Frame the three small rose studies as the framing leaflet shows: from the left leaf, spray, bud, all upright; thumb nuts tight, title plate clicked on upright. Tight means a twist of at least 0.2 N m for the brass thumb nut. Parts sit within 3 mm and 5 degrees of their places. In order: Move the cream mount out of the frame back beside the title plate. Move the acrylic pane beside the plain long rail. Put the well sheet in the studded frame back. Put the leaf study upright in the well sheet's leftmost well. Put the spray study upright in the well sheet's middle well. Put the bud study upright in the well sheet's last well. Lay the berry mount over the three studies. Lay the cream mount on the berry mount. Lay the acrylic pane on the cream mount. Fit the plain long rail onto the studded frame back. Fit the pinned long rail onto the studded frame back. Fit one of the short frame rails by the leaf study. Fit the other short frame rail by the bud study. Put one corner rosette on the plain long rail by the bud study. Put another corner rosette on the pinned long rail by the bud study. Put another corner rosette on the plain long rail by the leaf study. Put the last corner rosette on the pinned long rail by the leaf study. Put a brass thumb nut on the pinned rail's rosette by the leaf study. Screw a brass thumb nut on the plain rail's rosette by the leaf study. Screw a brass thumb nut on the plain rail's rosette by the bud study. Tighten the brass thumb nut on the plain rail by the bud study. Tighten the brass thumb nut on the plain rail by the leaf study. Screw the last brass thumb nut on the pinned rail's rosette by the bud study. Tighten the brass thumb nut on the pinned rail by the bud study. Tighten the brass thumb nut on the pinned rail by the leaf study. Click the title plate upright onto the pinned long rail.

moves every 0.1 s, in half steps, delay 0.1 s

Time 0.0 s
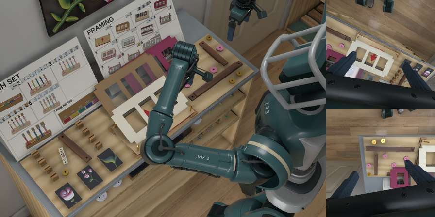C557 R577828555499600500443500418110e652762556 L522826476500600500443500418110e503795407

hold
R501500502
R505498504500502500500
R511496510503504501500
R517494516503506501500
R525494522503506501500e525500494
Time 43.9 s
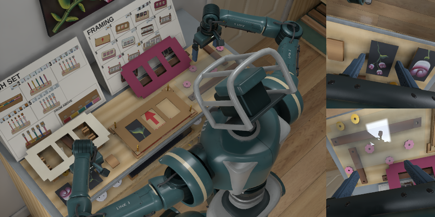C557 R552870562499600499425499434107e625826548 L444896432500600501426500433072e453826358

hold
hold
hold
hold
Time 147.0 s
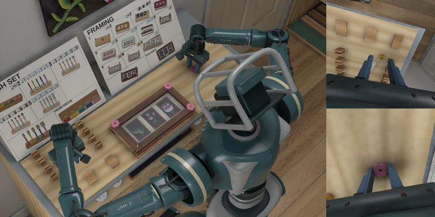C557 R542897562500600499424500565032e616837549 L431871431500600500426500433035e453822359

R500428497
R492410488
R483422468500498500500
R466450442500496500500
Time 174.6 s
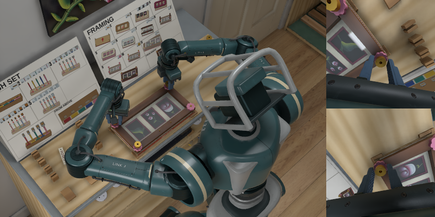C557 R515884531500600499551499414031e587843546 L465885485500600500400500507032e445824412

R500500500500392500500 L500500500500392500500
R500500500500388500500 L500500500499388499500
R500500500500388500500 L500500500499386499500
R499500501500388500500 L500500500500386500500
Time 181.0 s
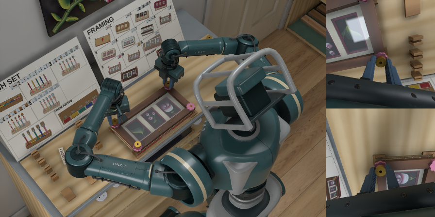C557 R515885531500600499563500423023e587843546 L465886485500600499400500493023e445824413

R499500499500524500500 L500500500500524500500
R499500499500504500500
hold
R499500499500500500510 L500500500500500500510
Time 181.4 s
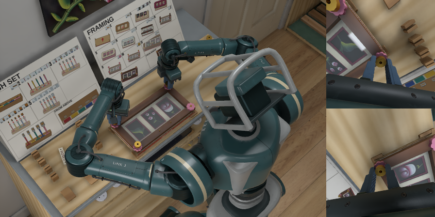C557 R515885531500600499546500411023e587844545 L465886485500600499401500513023e445824413

R499500499500498500508 L500500500500500500508
hold
hold
R501500501500492500500 L500500500500492500500
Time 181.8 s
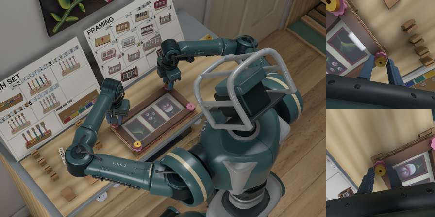C557 R515885531500600499547500412031e587844545 L465886485500600499401500513031e445824413

R501500501500454500500 L500500500500454500500
R500500500500412500500 L500500500500412500500
R500500500500392500500 L500500500500392500500
R500500500500388500500 L500502500500388500500
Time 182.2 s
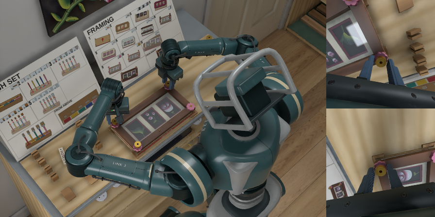C557 R515885531500600499580500440031e587842546 L465886485500600499405500470031e445824412

R500500500500388500500 L500502500500386500500
R499500501500388500500 L499500499500386500500
R500500500500388500500 L499500499500388500500e498496493
R500500500500388500500 L500500500501388499500
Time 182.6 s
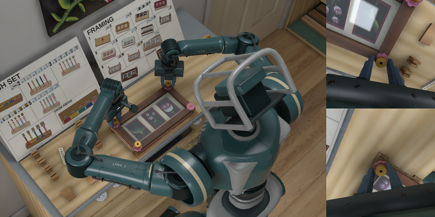C557 R515885531500600499598501518031e587839547 L464886485501600499459500409031e445825412

R500498500500388503500 L501498501500386500500
R500500500500388503500 L501500499500386500500
R501500501500388500500 L500500500500388500500
R500500500500388500500 L500500500500388500500
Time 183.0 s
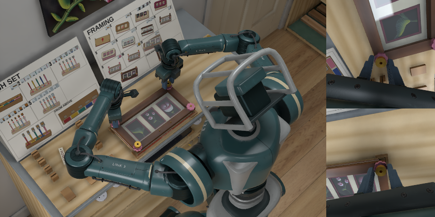C557 R515885531498600499553502585031e588837547 L465886485501600500540500408031e445825411

R499500499500388500500 L500500500500388500500
R500500500501386501500 L500500500500386500500e500498500
R500500500501386501500 L500500500500386500500
R500500500500388500500 L500500500500388500500
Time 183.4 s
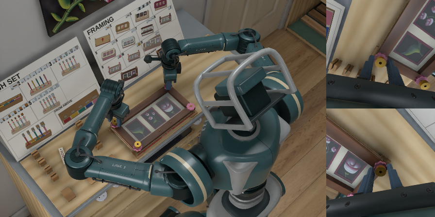C557 R515885531498600499472501596031e588835548 L465886485501600501595500469031e445825411

R500500500500388500500 L500500500500388500500
R500500500500388500500 L500500500500386500500
R500500500500388500500 L500500500500386500500e500498500
R500500500500388500500 L501500501500388500500
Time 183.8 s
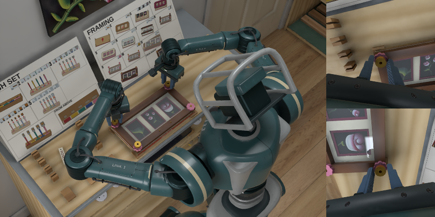C557 R515885531499600498410500544031e588834548 L465886485500600501587500550031e445826411

R500500500500388500500 L501500501500388500500
R501500499500388500500 L500502500500388500500
R501500499500388500500 L500500500500388500500
R500500500500386500500 L500500500500386500500e500496503
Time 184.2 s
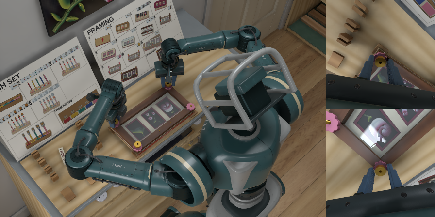C557 R515885531500600498407499463031e588832548 L465886485499600500522500598031e445827412

R500500500499386501500 L500500500500386500500
R500500500499388501500 L500500500500388500500
R500500500501388501500 L500500500500388500500
R500500500501396501500 L499500499500394500500
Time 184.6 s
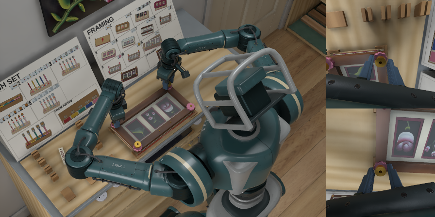C557 R515885531500600498465498406031e588832548 L465886485499600500442500582031e445827412

R500500500500434500500 L499500499500434500500
R501500501500476500500 L500500500500476500500
hold
hold
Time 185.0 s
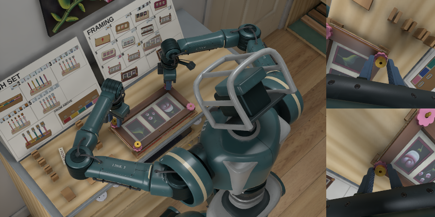C557 R515885531499600498504499400031e588831548 L465886485499600499415500552031e445827412

R500500500500500500481 L500500500500500500481
hold
hold
hold
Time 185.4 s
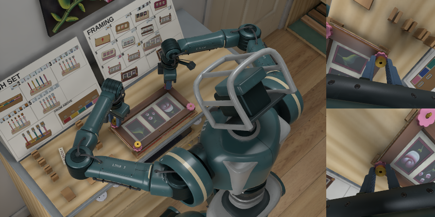C557 R515885531499600499504499400024e588831548 L465886485499600499415500552024e445827412

R500500500500508500500 L500500500500508500500
R500500500500548500500 L500500500500546500500
R500500500500588500500 L500500500500588500500
R499500499499608499500 L500500500500610500500e498492496
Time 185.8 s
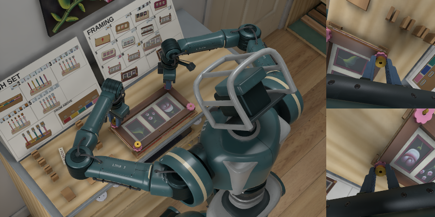C557 R515885531499600499481498402024e588832548 L465886485499600499429500570024e445827412

R499500499499612499500 L500500500500614500500
R497500500499612499500 L500500500500612500500
R499500501500612500500 L500500500500612500500
R499500501500612500500 L500500500500614500500
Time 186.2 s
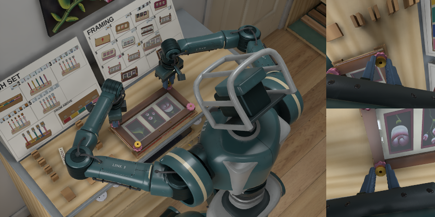C557 R515885531500600498415499447024e588833548 L465886485499600500504500600024e445827412

R499500501500612500500e500498500 L500500500500614500500
R499500501500614500500 L500500500500612500500
R499500501500614500500 L500500500500612500500
R499500501500612500500 L500500500500614500500e500492503
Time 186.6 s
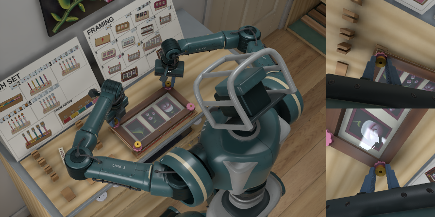C557 R515885531499600498404499528024e588834548 L465886484500600501577499564024e445826411

R499500501499612499500 L500500500500614500500
R499500501499612499500 L501500501501614501500
R499500501500612500500 L501500501501612501500
R500500500500614500500 L501500501500612500500
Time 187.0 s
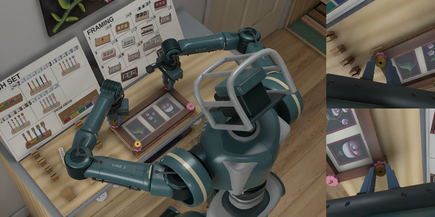C557 R515885531499600499456501590024e588836548 L465886484501600501599500485024e445826411

R500500500500614500500 L501500501499614501500
R500500500500612500500 L501500501500614500500
R500500500499612499500 L501500501500614500500e500490503
R500500500499612499500 L501500501500614500500
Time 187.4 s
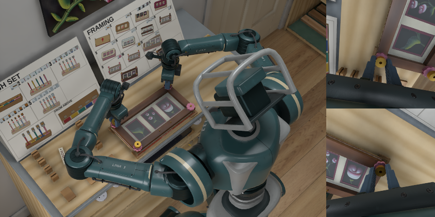C557 R515885531499600499537501593024e588838547 L464886484501600500555500417024e445825412

R500500500500612500500 L501500501500612500500
R500500500500612500500 L501500501500612500500
R500500500500614500500 L501500501500614500500
R500500500500614500500e499504499 L501500501500614500500
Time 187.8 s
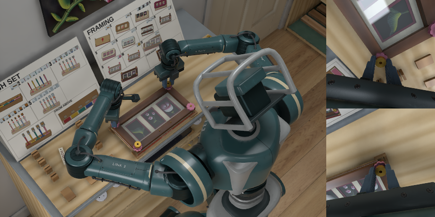C557 R515885531499600500594501535024e587840547 L464886485501600499475500403024e445825412

R500500500499612501500 L501500501500614500500
R499500499499612501500 L501500501500612500500
R499500499500612500500 L501500501500612500500
R499500499500612500500 L501500501500614500500
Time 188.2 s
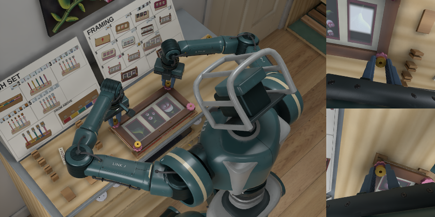C557 R515885531500600500589500454024e587842546 L464886485500600499412500453024e445825412

R499500499499604501500 L501500501500606500500e500492503
R499498499499566501500 L501500501500566500500
R499498499499526501500 L500500500500526500500
hold
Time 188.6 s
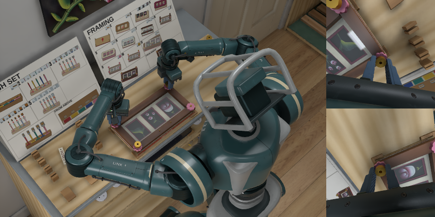C557 R515885531500600499547500412024e587844546 L465886485500600499401500512024e445824412

hold
R499498499500498500510 L500500500500498500510
R499498499500498500507 L500500500500498500508
L500500500
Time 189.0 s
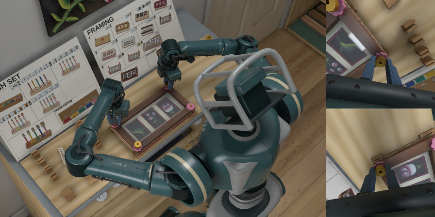C557 R515885531500600499547500411028e587843546 L465886485500600499401500513033e445824413

hold
R501502501500492500500 L500500500500492500500
R501502501500454500500 L500500500500454500500
R500500500500412500500 L500500500500412500500
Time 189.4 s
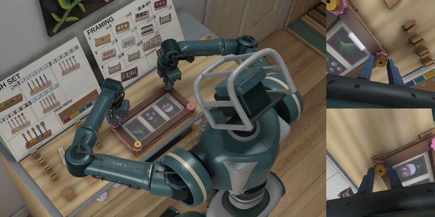C557 R515885531500600499552500415031e587843546 L465886485500600499400500507032e445824413

R500500500500392500500 L500500500500392500500
R500500500500388500500 L500500500500388500500
R500500500500388500500 L499500499500386500500
R499500501500388500500 L499500499501386499500
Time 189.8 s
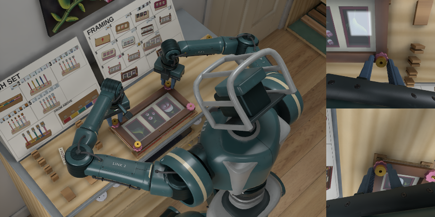C557 R515885531499600499597501477031e587841546 L465886485501600499425500434032e445825412

R501502501500388500500 L500500500501388499500e498496493
R500500500501386501500 L500500500500388500500
R500498500501386501500 L501500501500386500500
R500500500500388500500 L503500500500386500500
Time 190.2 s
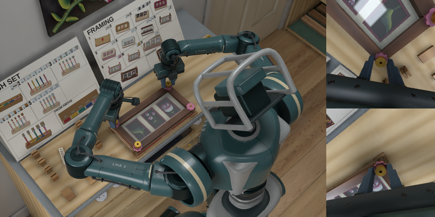C557 R515885531499600500582501557031e588838547 L464886485501600500499500400032e445825412

R500500500500388500500 L500500500500388500500
R500500500500388500500 L500500500500388500500
R500500500500388500500 L500500500500386500500
R500500500500388500500 L499500499500386500500e500496500
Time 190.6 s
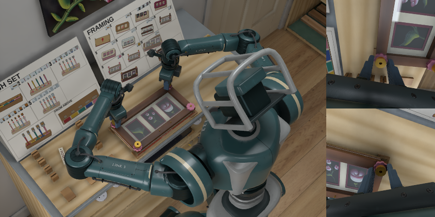C557 R515885531499600499514501599031e588836547 L465886485501600501574500432032e445826411

R500500500500388500500 L499500499500388500500
R500500500499386501500 L500500500500388500500
R500500500499386501500 L501500501500388500500
R500500500501388501500 L500500500500388500500
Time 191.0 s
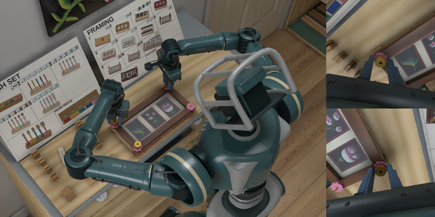C557 R515885531499600498435501576031e588835548 L465886485500600501600500509032e445826411

R500500500501388501500 L500500500500386500500
R500500500500388500500 L500500500500386500500e500500500
R500500500500388500500 L501500501500388500500
R500500500500388500500 L500500500500388500500
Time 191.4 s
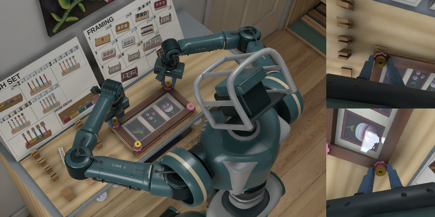C557 R515885531499600498400499504031e588833548 L465886485499600500559500580032e445826412

R501500499500386500500 L500500500500386500500
R500500500500386500500 L500500500500386500500e500500500
R500500500500388500500 L500500500500388500500
R500500500500388500500 L500500500500388500500
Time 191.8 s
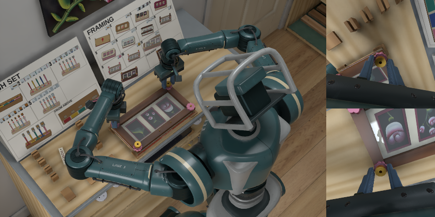C557 R515885531500600498431498428031e588832548 L465886485499600500480500598032e445827412

R500500500501388501500 L500500500500386500500
R500500500501394501500 L500500500500394500500e500498503
R500500500500434500500 L500500500500434500500
R500500500500476500500 L500500500500476500500
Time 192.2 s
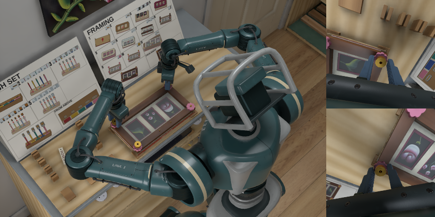C557 R515885531499600499501499400031e588831548 L465886485500600499417500556032e445827412

hold
hold
R500500500500500500481 L500500500500500500481
hold
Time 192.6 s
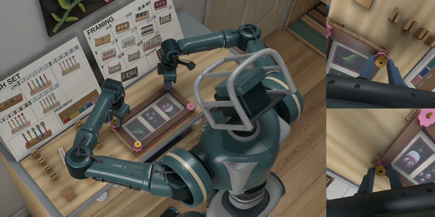C557 R515885531499600499505499400030e588831548 L465886485500600499415500552031e445827412

hold
hold
R500500500500508500500 L500500500500508500500
R500500500499548499500 L500500500500548500500
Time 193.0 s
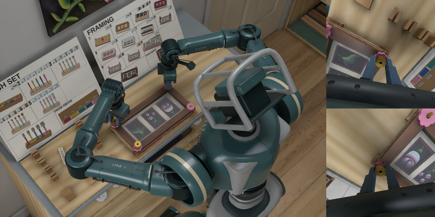C557 R515885531499600499503499400023e588831548 L465886485499600499416500554024e445827412

R500500500499588499500 L500500500500590500500
R500500500500608500500 L500500500500608500500
R500500500500612500500 L500500500500612500500
R500500500499612499500 L500500500500612500500
